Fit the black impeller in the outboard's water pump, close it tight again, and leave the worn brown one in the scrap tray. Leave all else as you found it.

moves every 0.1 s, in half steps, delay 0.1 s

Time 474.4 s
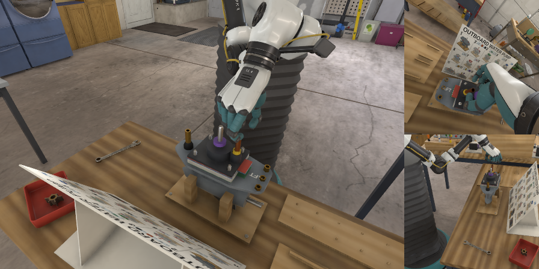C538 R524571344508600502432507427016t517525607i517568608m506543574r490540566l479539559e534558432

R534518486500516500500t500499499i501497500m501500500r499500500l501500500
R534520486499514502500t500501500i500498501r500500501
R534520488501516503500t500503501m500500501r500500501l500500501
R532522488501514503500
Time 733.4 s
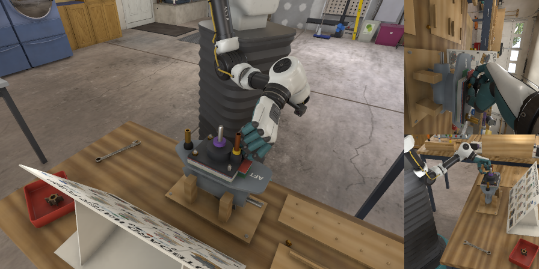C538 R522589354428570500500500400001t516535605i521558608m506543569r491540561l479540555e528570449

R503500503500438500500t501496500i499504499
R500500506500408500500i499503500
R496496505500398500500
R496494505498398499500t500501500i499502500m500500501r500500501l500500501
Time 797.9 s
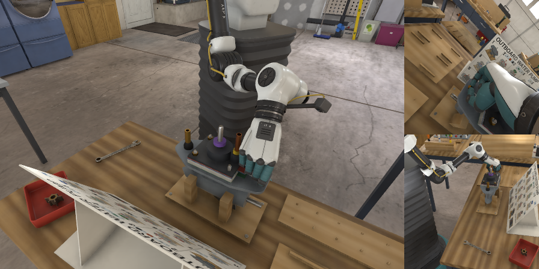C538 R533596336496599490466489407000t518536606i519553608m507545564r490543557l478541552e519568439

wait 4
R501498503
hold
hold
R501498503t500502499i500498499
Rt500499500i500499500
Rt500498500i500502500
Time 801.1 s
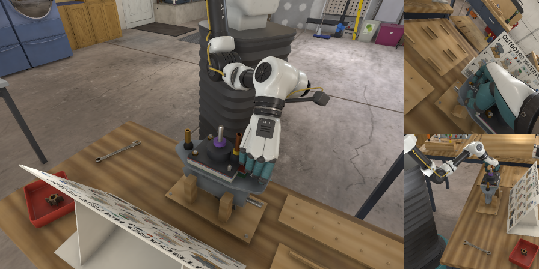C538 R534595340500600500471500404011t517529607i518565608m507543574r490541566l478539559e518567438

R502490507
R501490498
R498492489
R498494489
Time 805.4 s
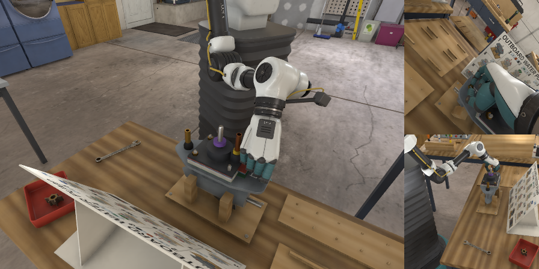C538 R534595339500600500471500404002t518534606i519558608m507544565r490542557l478541552e518567437

hold
hold
R501492498503486499500
R501486490503470499500
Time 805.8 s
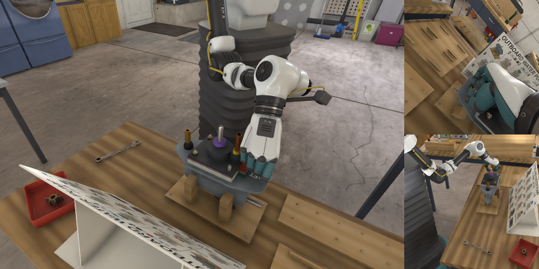C538 R534594339500600501473501404002t518534606i519558608m507544565r490542557l478541552e518567437

R502478482504446499500
R504478476502430501500
R501476473502420501500
R500476475500418500500
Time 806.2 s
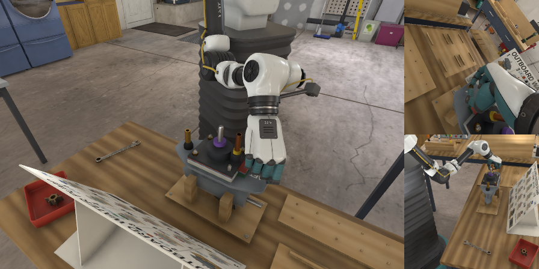C538 R535591335499600502507503400002t518534606i519558608m507544565r490542557l478541552e512565433

R495474477500416500500
R493478485500416500500
R484480490502416501500
R477482498502416501500
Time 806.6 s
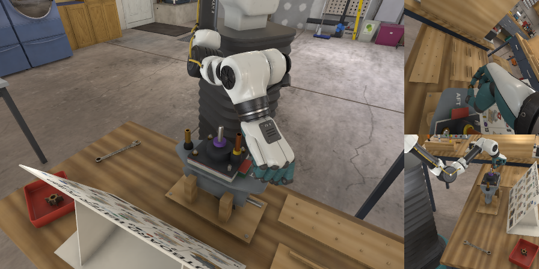C538 R534588331497600502558503419002t518534606i519558608m507544565r490542557l478541552e502560424

R466484505502416501500
R459486513502414501500
R450488521504414499500
R448488529503416499500
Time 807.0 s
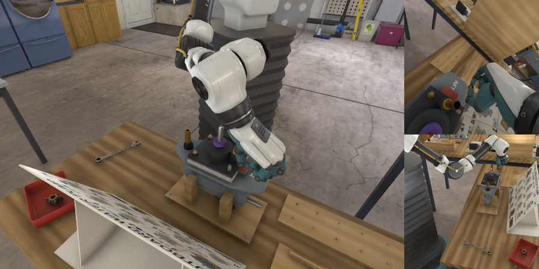C538 R526586332495600502595505468002t518534606i519558608m507544565r490542557l478541552e493549414

R447488532502420494500
R453488532500428494500
R466494524501446492500
R480500516500464494500
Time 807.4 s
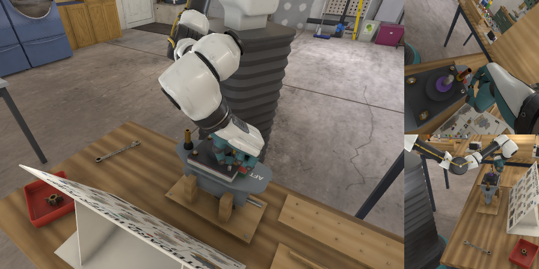C538 R517584337498600500599502514002t518534606i519558608m507544565r490542557l478541552e490542409

R492502510499482496500
hold
hold
hold
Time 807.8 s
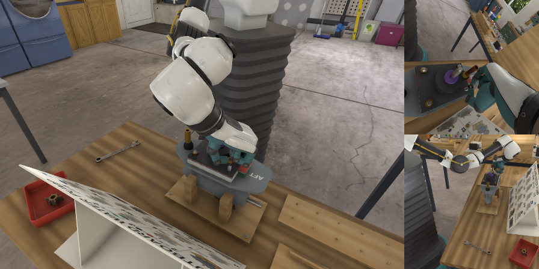C538 R516585338500600500598500522002t518534606i519558608m507544565r490542557l478541552e490541408

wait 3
Rt501503499i500496497
hold
hold
R501500503
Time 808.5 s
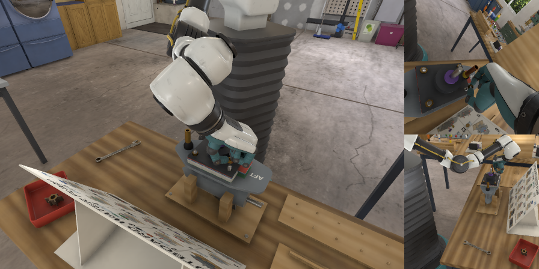C538 R516585338500600500598500522002t518534606i519557607m507544565r490542557l478541552e490541408

R501504503
R501508503499498502500
R501508503t499502499i500499501
R501506504t499501501i500500503m500499509r500498508l501498507
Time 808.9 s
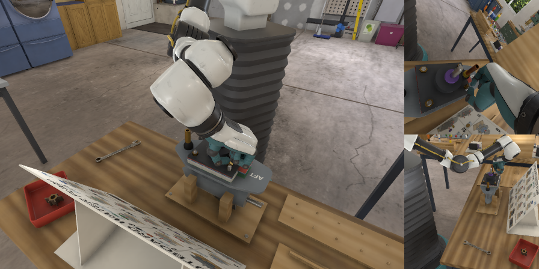C538 R516586338500600500597500523000t519537605i519554605m507544565r490542557l478541552e491541408

R499504504t499503501i500498502m499499510r500498509
R499502504i500497501
R499500504t500504501i500497500
R501500503t500504500l500500501
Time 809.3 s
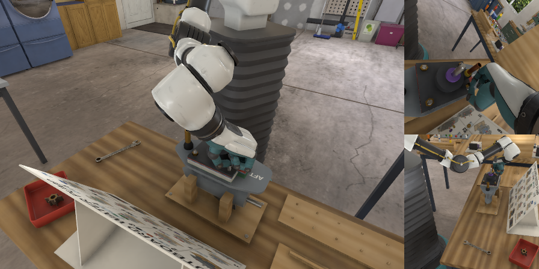C538 R515588338500600500597500523000t518539606i519553608m506543574r490540566l479539559e491541408

Rt500501499i500498499m500501500
Rt500502498i500497498m500501498r500501498l500500499
R501496503m500500497r500500497l500500497
Ri500497499m500500497r500500497
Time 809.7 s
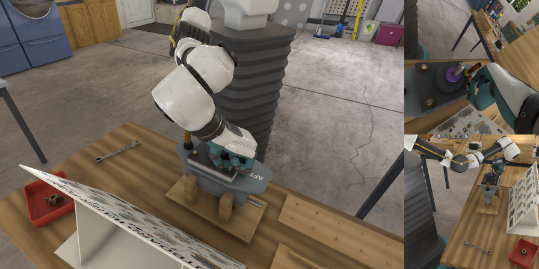C538 R516588338500600500597500523000t517540606i519552607m506544573r490540565l479539559e491541408

Rm500500497r500500497l500500498
Rm500500497l500501498
Rr500501498
hold
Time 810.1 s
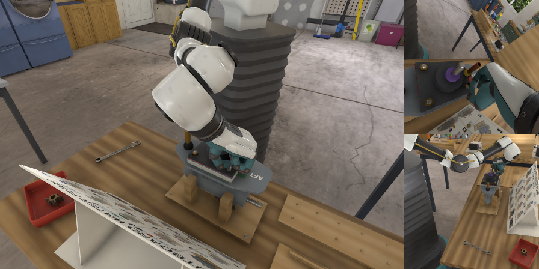C538 R516588338500600500597500523000t517540606i519551607m506544569r490540562l478540556e491541408

Rt500501499i500498499
R501500504
R498504506
R498506506i500499499
R498506506
